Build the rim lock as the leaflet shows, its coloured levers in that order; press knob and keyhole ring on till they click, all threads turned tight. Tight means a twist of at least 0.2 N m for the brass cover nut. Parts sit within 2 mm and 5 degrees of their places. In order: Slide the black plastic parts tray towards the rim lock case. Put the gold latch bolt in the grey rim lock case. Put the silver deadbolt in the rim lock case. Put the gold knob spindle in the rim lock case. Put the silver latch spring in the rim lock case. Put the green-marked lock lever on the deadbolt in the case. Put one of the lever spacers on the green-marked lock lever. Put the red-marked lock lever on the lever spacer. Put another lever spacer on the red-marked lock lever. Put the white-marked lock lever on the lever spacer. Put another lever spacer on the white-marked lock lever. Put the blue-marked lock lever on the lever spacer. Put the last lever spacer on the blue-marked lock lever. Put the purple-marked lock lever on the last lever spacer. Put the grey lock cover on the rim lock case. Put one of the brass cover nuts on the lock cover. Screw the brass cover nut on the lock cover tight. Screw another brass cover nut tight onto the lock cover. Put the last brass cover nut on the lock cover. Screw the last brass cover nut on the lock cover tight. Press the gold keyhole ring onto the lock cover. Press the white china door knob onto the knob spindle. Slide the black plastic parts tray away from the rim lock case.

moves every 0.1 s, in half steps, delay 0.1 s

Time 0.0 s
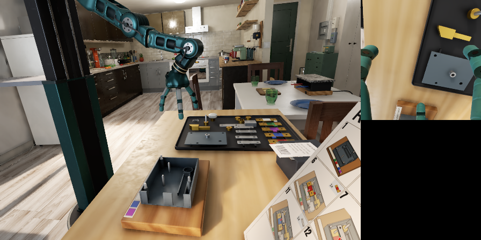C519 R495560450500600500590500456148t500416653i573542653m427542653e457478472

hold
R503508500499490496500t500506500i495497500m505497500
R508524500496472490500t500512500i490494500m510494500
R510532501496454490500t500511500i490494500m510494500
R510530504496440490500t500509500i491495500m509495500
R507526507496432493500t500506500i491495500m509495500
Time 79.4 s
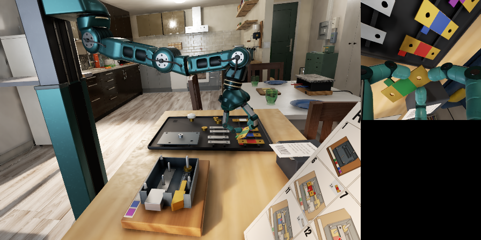C519 R553572413540590481586456473031t500473637i518511636m480512636e486511449

R468486430513570490500i490493493
R463484431514570491500t500513491i491493493
R458482431515570493500i491493493m513492492
R454480433517570494500i491493493m513492492
R448480436518570495500i491493493m513492492
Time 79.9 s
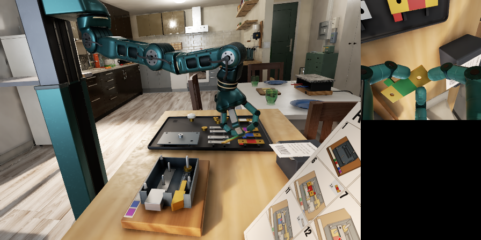C519 R543568394530591470547459422031t500473637i518511636m480512636e480507436

R445480439518570495500i491493493m513492492
R440482442518570498500i491493494m513492492
R434484445518568498500i491493494m513492492
R430484446520568497500i491493494m513492492
R426488448521568498500i491493494m513492492
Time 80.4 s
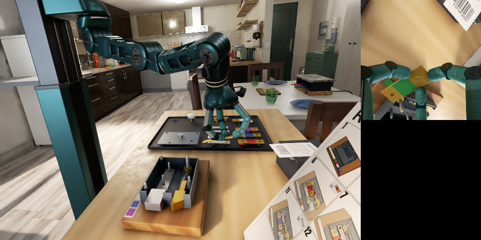C519 R526564379513595473488474404031t500473637i518511636m480512636e470508425

R421492449521568498500i491493494m513492492
R417498453521568498500i491493494m513492492
R414508456520568497500i491493494m513492492
R414512459520568497500i492493494m513492492
R416522463520568497500i492493494m513492492
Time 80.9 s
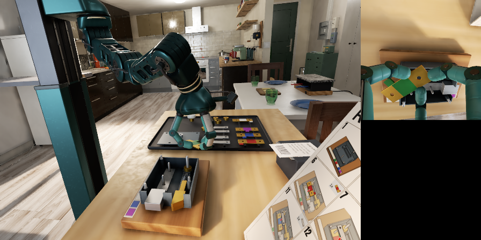C519 R503564366503599487432492427031t500473637i518511636m480512636e455515417

R419530466517566497500t500513491i492493494m513492492
R429538473516560498500i492492494m513492492
R440538478514554497500i492492494m513492492
R454532484510544498500i492492494m513492492
R466528489507532498500i492492494m513491492
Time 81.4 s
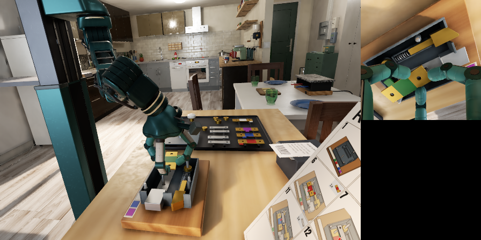C519 R486573360502600500404502471031t500473637i518511636m480512636e443526415

R482516496503518500500i492492494m513491492
Ri492492494m513491492
Ri492492495m513491492
Ri492492495m513491492
R500500500501500501500t500513490i492492494m513491492
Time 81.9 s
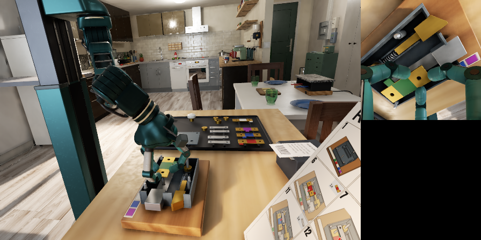C519 R483575359502600501402502479031t500473637i518510636m480512636e441528416

R500500500500500511500i492492494m513491492
R501498501502498521500i492492494m513491492
R503498503502498521500t500513491i492492494m513491492
R501500501500498517500i492492494m513491492
R500504500i492492494m513491492
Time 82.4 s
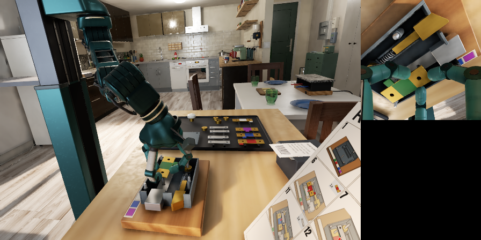C519 R483576360488599503403489478031t500473636i518510636m479512636e446522414

R500502500500500503500i492492494m513491492
R499504501i492492494m513491492
R501504501i492492494m513491492
R501508501i492492494m513491492
R500508500i493492494m513491492
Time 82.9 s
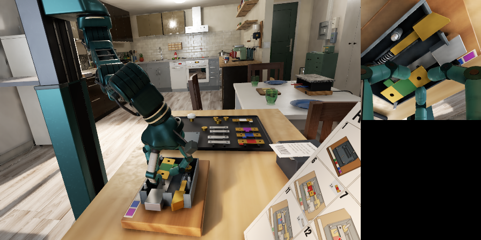C519 R483577360486599503403487478031t500473636i518510636m479512637e446521414

R500508500i493492494m513491492
R500508500t500510494i494494496m510493494
R500506500t500504498i498498499m504497498
Rt500499500i501500500m499500500
Rt500498500i501501500
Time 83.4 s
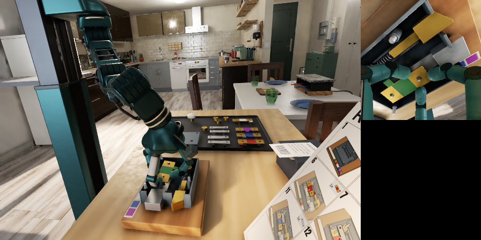C519 R483579360486599503403487478031t500473636i518510637m479512637e446521414

Rt500497500i502501500m498501500
Rt500497500i503502500m498501500
Rt500495500i507504500m495503500
Rt500498500i507504500m494503499
R499498501
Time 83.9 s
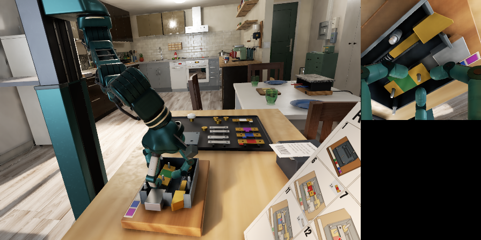C519 R483578360486599503403487478044t500468636i525515637m474515636e446521414

R499486501t500501500
R500472500m500500501
R500452500m501500500
R500440500
R500456500
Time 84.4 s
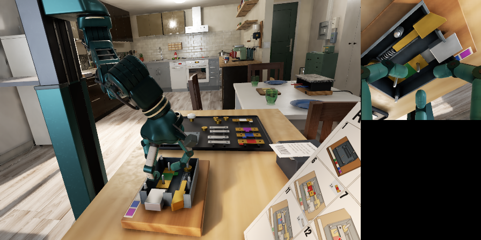C519 R483569360487599503403487478046t500469636i527515637m473516636e446520414

hold
hold
hold
hold
R516488521500496497500t500502500i497499500m502499500
R538476545500490494500t500504500i496497500m504498500
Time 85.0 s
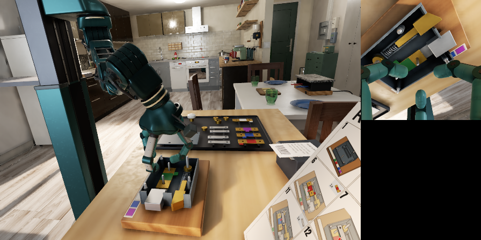C519 R483567360487599503403487478045t500469636i527515637m473516636e447520414

R558480570501486493500
R568490588503482491500i498499499m501499500
R570500601503480491500t500505498i494497496m505497497
R570508606501478490500t500499500i499499500m501500500
R568516611501476490500t500503499i495497498m505497498
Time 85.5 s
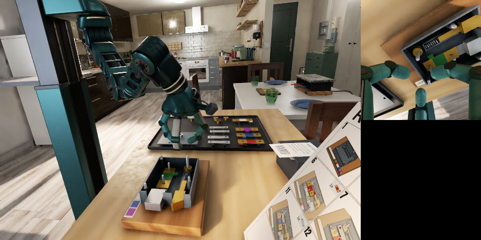C519 R500564381494600502407495463033t500475635i521512634m478513635e454533426

R564522612501476493500t500500501i502501502m499500502
R560526614501476493500
R554528614501474493500t500499501
R549530614501472496500
R544532612500472497500
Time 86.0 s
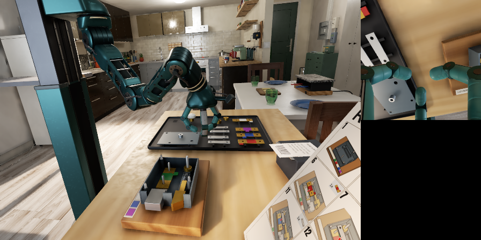C519 R516570411500600501418501443034t500474636i522512636m478513636e460545443

R536530604499472499500
R527528593500474500500
R518526576500478500500
R512522556500482500500
R505514530
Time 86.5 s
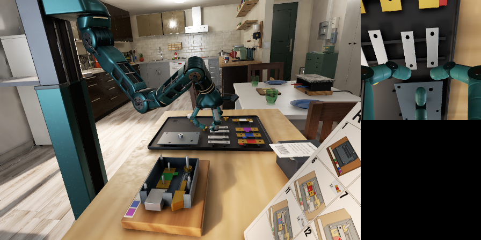C519 R524578436501600500434500425034t500474636i522513636m478513637e462551455

R502504510
hold
hold
R510482510517504503500t500498500i502501500m498501500
R516466521531506505500t500493502i507504502m493504502
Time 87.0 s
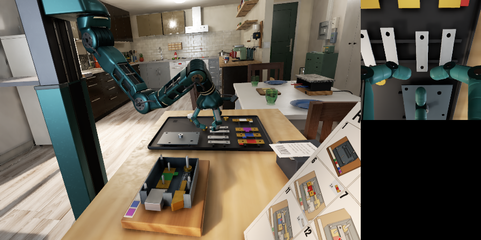C519 R524579439500600501435501424034t500474636i522513636m478513637e463550455

R510466524531500511500t500490506i512507509m489507509
R498480520526494514500t500486515i511506514m489507514
R496488513514494508500t500484513i515509513m487508512
R497496506t500483508i516509507m484509507
Rt500483502i515509502m484509502
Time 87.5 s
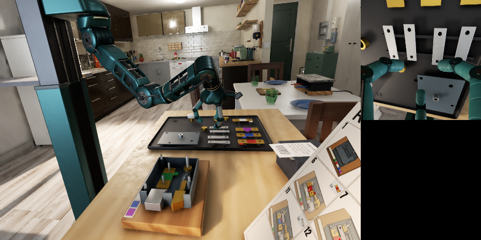C519 R526572444492597522435512425074t500455651i540523651m461522651e467544451

Ri510506500m489506501
Rt500493500
Rm498501500
R500504500t500499500
R500524500501500501500
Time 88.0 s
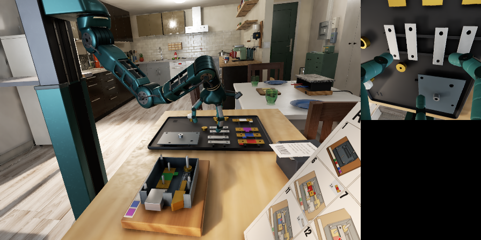C519 R525573444492597522436512425103t500440653i552530652m448530653e467544451

R499544499
R499542499
R500530500
R501518501
R500512503
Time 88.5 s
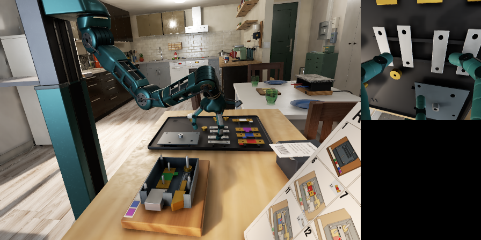C519 R525581444492597523435512425104t500440653i552530652m448530652e465546452

R500504506
R502500510
R503500511
R503500511
hold
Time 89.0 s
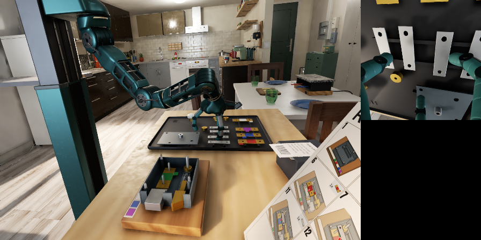C519 R526582446492597523435512425104t500440653i552530652m448530652e465547453

R500498503
R499490499
R499480496
R500466494
R500460497
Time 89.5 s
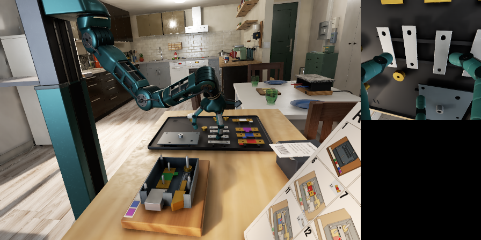C519 R526579446492597523435512425104t500440653i552530652m448530652e466546453

R500472500
hold
hold
hold
R503502489487502493500t500506500i494497500m505497500
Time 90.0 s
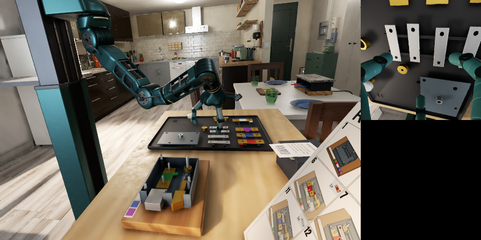C519 R526575446492597523435512425104t500440653i552530652m448530652e467545452

R505506477473504488500t500512500i490494500m510494500
R500518475467502488500t500511500i489494500m510494500
R493526476472496492500t500507500i489494498m510494499
R493520485482496496500t500507499i489494493m510494493
R497508492t500510492i490494489m510494489
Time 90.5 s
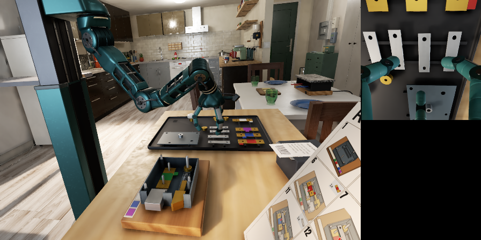C519 R525579440500600500436500423072t500453652i537521650m462522650e463550456

Rt500512488i489494487m511494486
Rt500512486i491495491m510494490
Rt500511491i493496495m508495495
Rt500507496i498499499m502499499
Rt500504499i498499500m502499500
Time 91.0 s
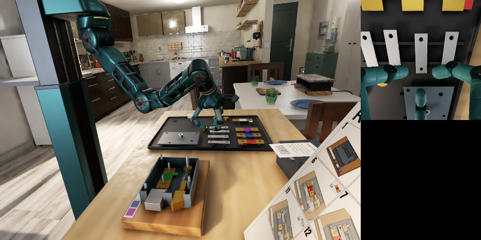C519 R525579439500600500436500423039t500472637i524514637m476514637e463550456

Rt500501501i499499500
Rt500495504i494497498m506497498
Rt500501500i499499500m501499500
hold
hold
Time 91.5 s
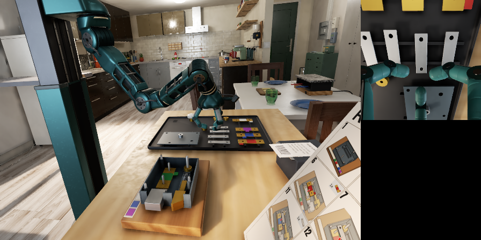C519 R525579439500600500436500423034t500473638i521512636m479512636e463550456

R500506500
R500524500500498500500
R500538500
R500538500
R500530500
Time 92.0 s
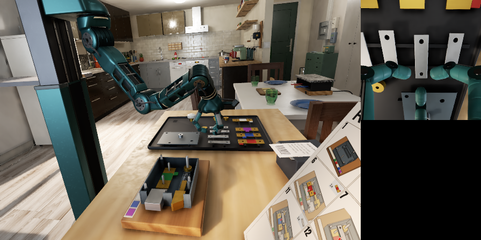C519 R525585439500600500437500423035t500474637i522513637m478513637e461552457

R500520500
R500512500
R500506500
hold
Rt500501500i499499500m502499500
Rt500504500i496498500m504497500
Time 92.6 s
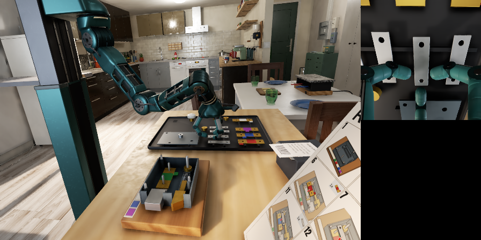C519 R526588439500600500437500423034t500474636i522513636m478513637e461553457

Rt500504500
Rt500504500i496498500m505497500
Rt500503500i496498500m505497500
Rt500503500i496498500
Rt500500499i498499499m501499499
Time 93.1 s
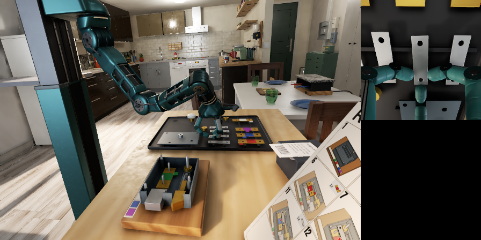C519 R526588439500600500437500423024t500479637i518510637m484509637e461553457

Rt500503497i495497496m505497495
Rt500506496i491495493m509495493
Rt500507496i490494493m509495494
hold
R500496500i491495495
